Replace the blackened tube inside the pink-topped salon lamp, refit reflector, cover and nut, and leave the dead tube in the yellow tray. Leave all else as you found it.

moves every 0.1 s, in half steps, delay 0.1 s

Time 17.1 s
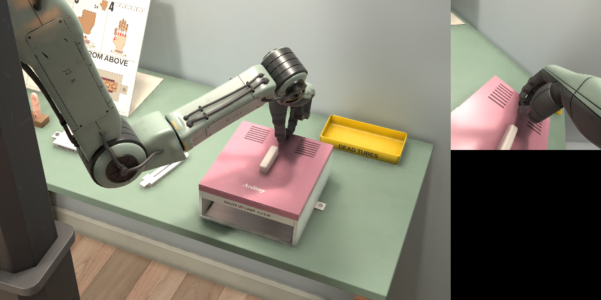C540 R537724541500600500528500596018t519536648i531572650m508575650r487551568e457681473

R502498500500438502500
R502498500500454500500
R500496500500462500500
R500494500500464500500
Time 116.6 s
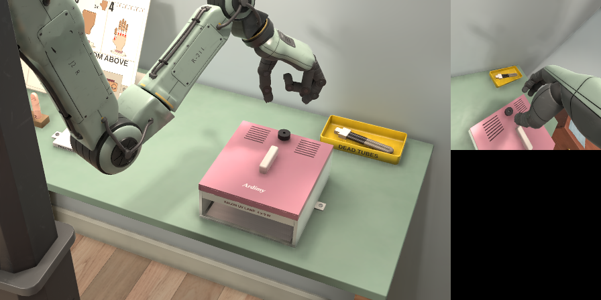C540 R537699542500600500600500509061t519516649i530596650m508597650r487548579e453681480

Rm500502500
hold
hold
hold
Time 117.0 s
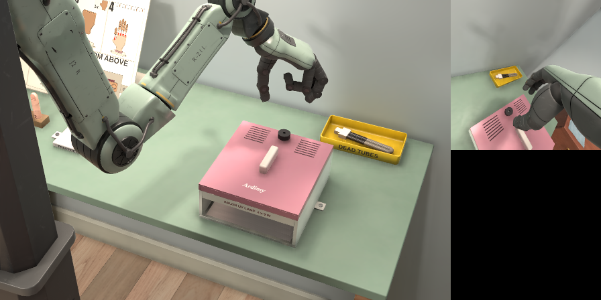C540 R537699542500600500600500509072t519511649i531602650m508602650r487548579e453681480

hold
hold
hold
hold
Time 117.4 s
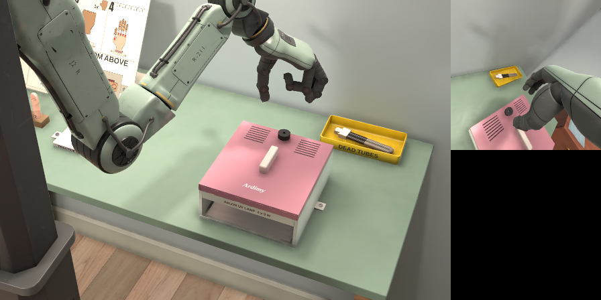C540 R537699542500600500600500509072t519510649i531602650m508602650r487548579e453681480

hold
hold
hold
hold
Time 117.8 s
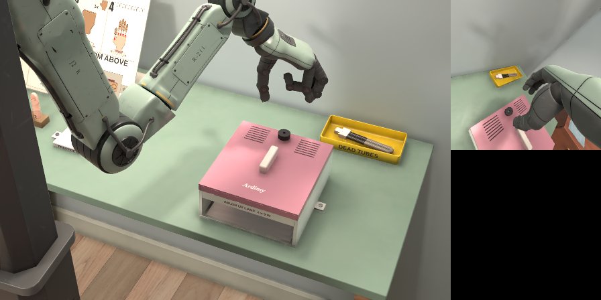C540 R537699542500600500600500509072t519510649i531602650m508602650r487548579e453681480

done
